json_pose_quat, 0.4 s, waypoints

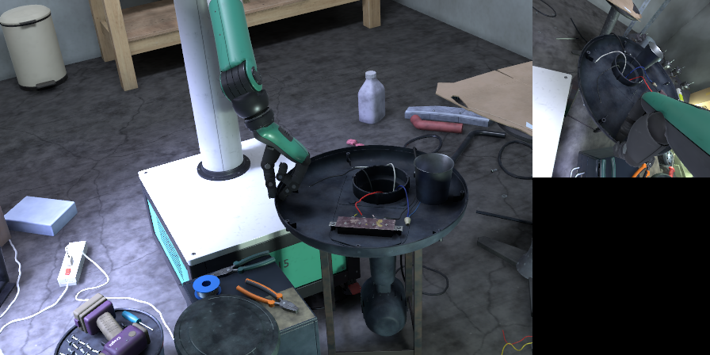R 356 -18 478, -2 -30 -95, 55 80 -26, 0, tips 22 44 153, 25 66 154, 9 56 79. Camera 1606 -486 1303, -81 29 -51, 39 91 -11
{"arm": {"position": [0.356, -0.018, 0.478], "rotation": [0.036, 0.283, 0.947, -0.149], "gripper": 0.000, "thumb": [0.022, 0.044, 0.153], "index": [0.025, 0.066, 0.154], "middle": [0.009, 0.056, 0.079]}}

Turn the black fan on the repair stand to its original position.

{"arm": {"position": [0.361, -0.019, 0.473], "rotation": [0.039, 0.279, 0.947, -0.154], "thumb": [0.024, 0.073, 0.141], "index": [0.030, 0.042, 0.143], "middle": [0.009, 0.055, 0.079]}}
